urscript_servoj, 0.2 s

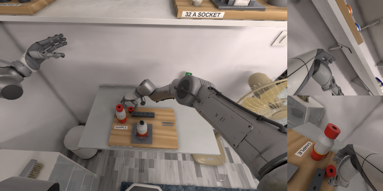R joints 77 -2 -143 40 30 27 75, 634 157 72, -1 0 -100, 9 100 0, 54, tips 13 16 134, 25 86 135, 7 86 135, -11 43 71. L joints -57 128 16 121 104 60 86, 584 396 541, 43 -90 10, -90 -43 -3, 104, tips 9 10 133, 25 -112 135, 7 -113 135, -11 -113 131. Torso joints 919. Camera 133 12 817, 63 7 -77, 11 -99 0
servoj([1.3435, -0.0267, -2.4936, 0.6975, 0.5252, 0.4691, 1.3014]) # right
rq_move(123) # right
set_thumb([0.013, 0.016, 0.134]) # right
set_index([0.025, 0.086, 0.135]) # right
set_middle([0.007, 0.086, 0.135]) # right
set_ring([-0.011, 0.043, 0.071]) # right
servoj([-0.9962, 2.2300, 0.2747, 2.1185, 1.8196, 1.0525, 1.4995]) # left
rq_move(0) # left
set_thumb([0.009, 0.010, 0.133]) # left
set_index([0.025, -0.112, 0.135]) # left
set_middle([0.007, -0.113, 0.135]) # left
set_ring([-0.011, -0.113, 0.131]) # left
set_torso([0.919])

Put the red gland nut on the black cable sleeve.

servoj([1.2581, -0.0687, -2.5141, 0.5334, 0.4575, 0.5357, 1.3620]) # right
set_thumb([0.013, 0.017, 0.134]) # right
servoj([-0.9946, 2.2289, 0.2740, 2.1191, 1.8195, 1.0514, 1.4995]) # left
